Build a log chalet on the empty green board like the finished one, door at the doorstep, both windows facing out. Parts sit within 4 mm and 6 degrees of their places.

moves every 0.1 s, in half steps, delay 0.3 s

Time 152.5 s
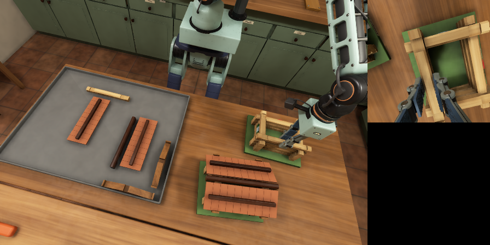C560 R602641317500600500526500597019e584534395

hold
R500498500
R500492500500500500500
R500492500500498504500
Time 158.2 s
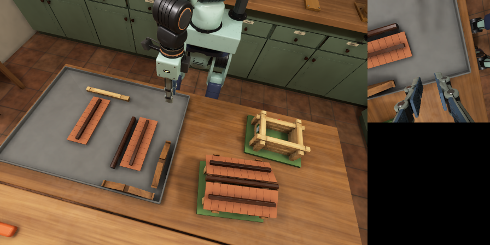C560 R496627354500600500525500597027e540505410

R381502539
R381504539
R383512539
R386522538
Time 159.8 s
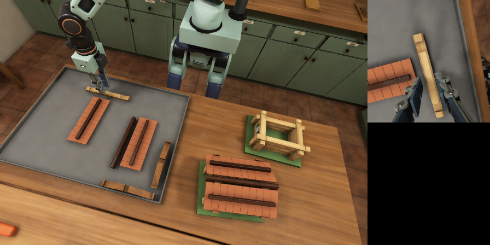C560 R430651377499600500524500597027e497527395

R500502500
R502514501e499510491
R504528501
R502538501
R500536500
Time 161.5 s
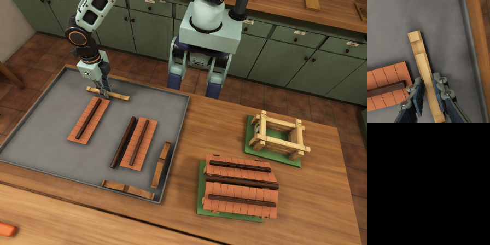C560 R431660377499600500525500597019e495531392

R500456500
R504434500
R512416498
R533400494
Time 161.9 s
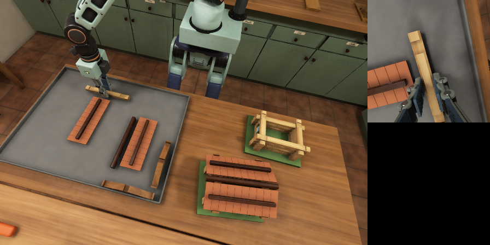C560 R431657377499600500525500597019e495530392

R558396491
R586414485
R608438479
R620464475
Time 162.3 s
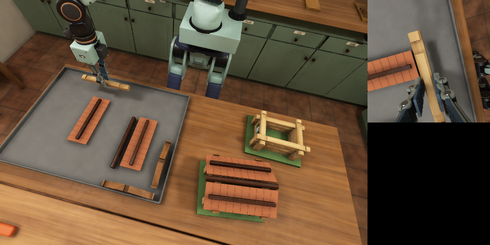C560 R435638376499600500525501597019e504520397

R626482475
R628494476
R628498476
R628500476e553480534
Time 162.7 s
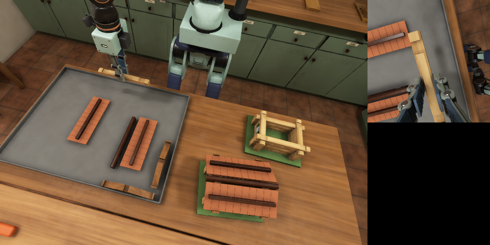C560 R459626371499600500525500597019e521508407

R631500475
R629500474
R628500476
R626500477
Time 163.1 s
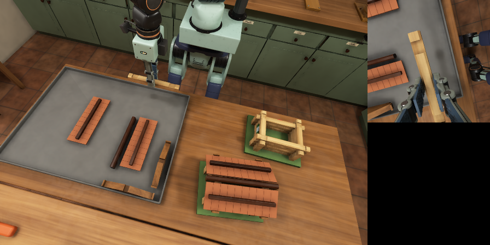C560 R486625366499600500525500597019e534502415

R628500476
R629500474
R629500474499502497500
R626500475
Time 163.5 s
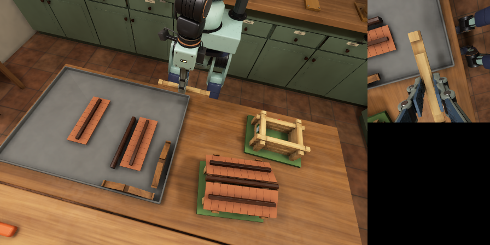C560 R514625360499600500525500597019e542500422

R626500475
R628500476
R628500476
R628500476e556520488
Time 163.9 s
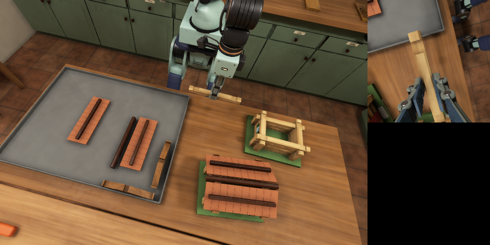C560 R541626355499600500526500597019e550501423

R626500475
R629502474
R626506475
R617512478
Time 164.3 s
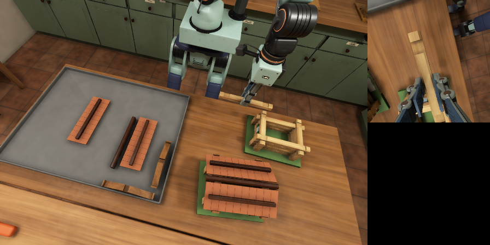C560 R569625349499600500526500597019e560504421

R604518482
R584526484
R564534487
R538538491
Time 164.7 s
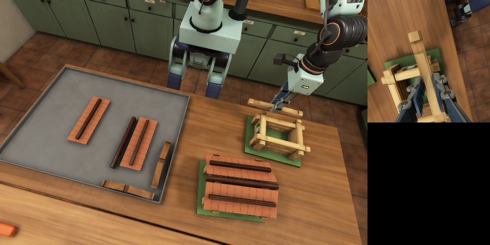C560 R595627344499600500526500597019e573511416

R517536496
R504526500
R498514499
hold
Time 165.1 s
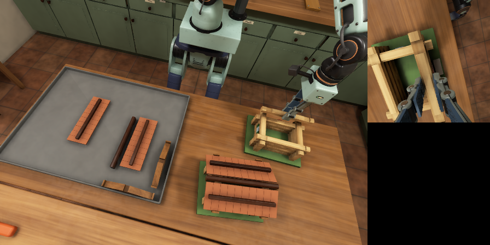C560 R607635341499600500526500597019e582518412

R500500500
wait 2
R500510500501502503500
R501518498501502507500
R501518498
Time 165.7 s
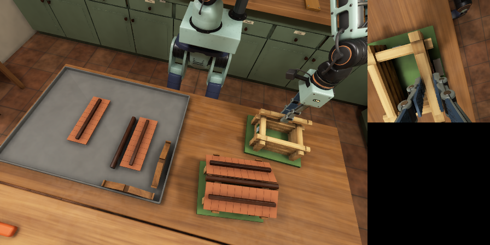C560 R608637341500600500526500597019e583520411

R500512500501500503500
R498508499
R500506500
hold
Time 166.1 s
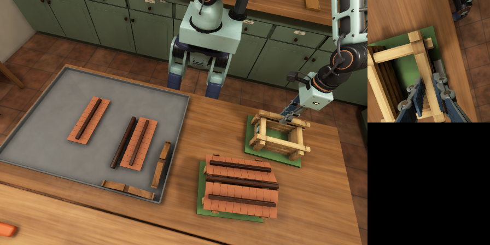C560 R608640341496600500526501596019e585522410

R502500501
R500502500
R500504500499500497500
R500504500498500495500
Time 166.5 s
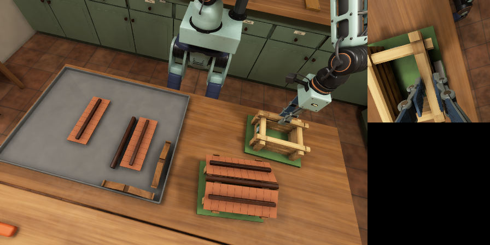C560 R608642341496600501526500596019e586523409

R498502499498500495500
hold
hold
hold
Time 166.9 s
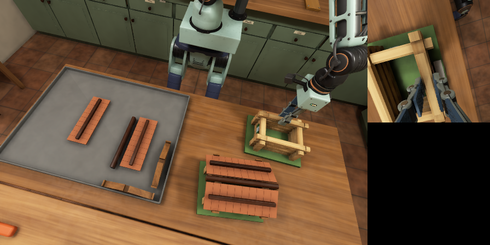C560 R608642341498600500526501596019e585522409

hold
R500500500500500500510
R500500500500500500508
hold
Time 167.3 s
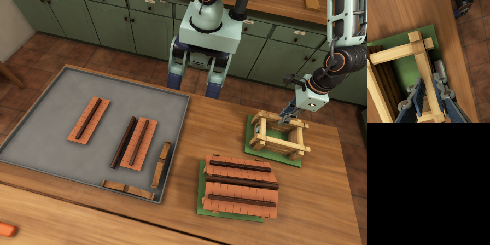C560 R608642341499600499526501596019e585522409

hold
R502498501
R500480500
R496460499
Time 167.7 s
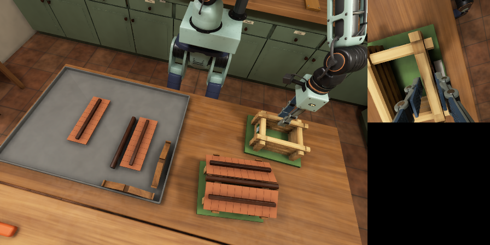C560 R608642341499600499526501596027e585522409

R477446493501494498500
R451444483500486500500
R417456471502476501500
R394472464502468501500
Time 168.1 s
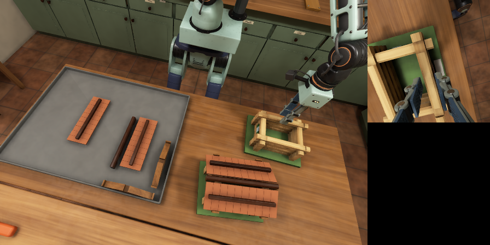C560 R607637341499600499526501597027e583520411

R382486461500460500500
R383492459500454500500
R381496459500450500500
R381500459500448500500
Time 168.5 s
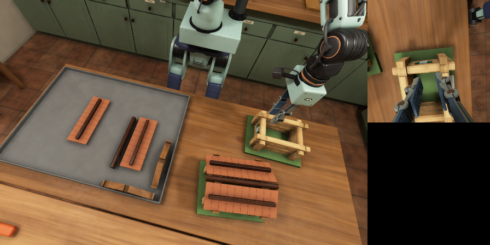C560 R588628334500600500506500600027e573515409

R378500460499444502500
R382500461499442502500
R383500459499442502500
R381500459500442500500
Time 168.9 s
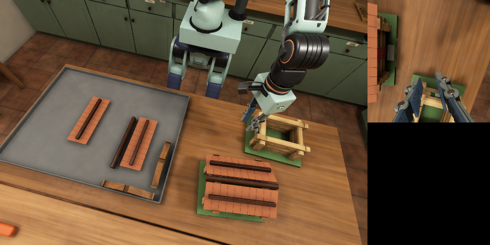C560 R562628326500600500469500595027e561513403

R383500459500444500500
R379502458499444502500e446524463
R383504459499448502500
R385508460500452500500
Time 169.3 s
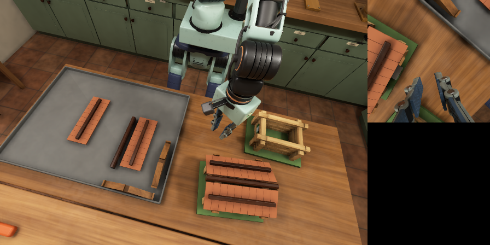C560 R536628318500600500432500573027e548515395

R388518462498458499500
R399530466498464499500
R424542474499472502500
R443552481499480502500
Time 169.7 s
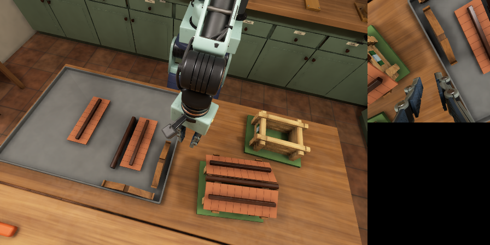C560 R511629309500600500410500543027e535522387

R468552487
R483546493497496501500
R496534499
R500522500
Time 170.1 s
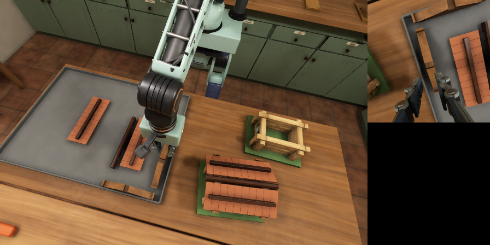C560 R495639304500600501403500525027e523532380

hold
R502504501
hold
R500500500
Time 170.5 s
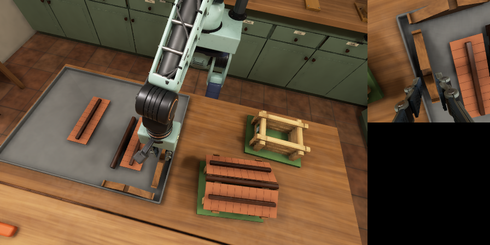C560 R494645304500600500403500524027e522535377

hold
R500510500
R500526500
R500554500
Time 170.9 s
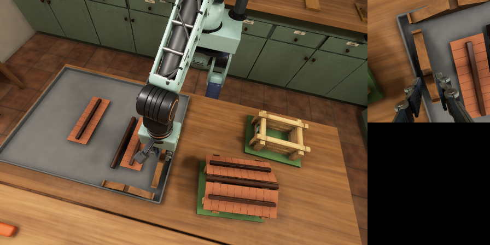C560 R494645304500600499403500524027e522535377

R500570500
R500550500
R500518500
hold
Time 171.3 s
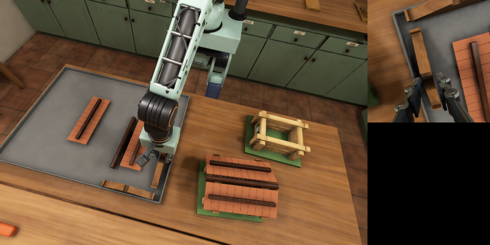C560 R494653304500600500403500524027e521538376

hold
R500500500500500500473
hold
hold
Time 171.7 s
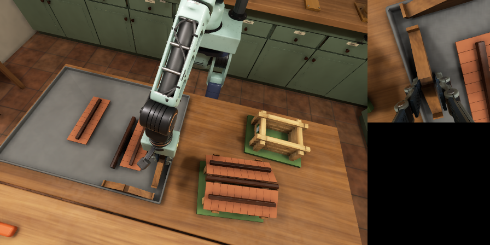C560 R494658304500600500403500524027e521541374

hold
hold
hold
R500496500
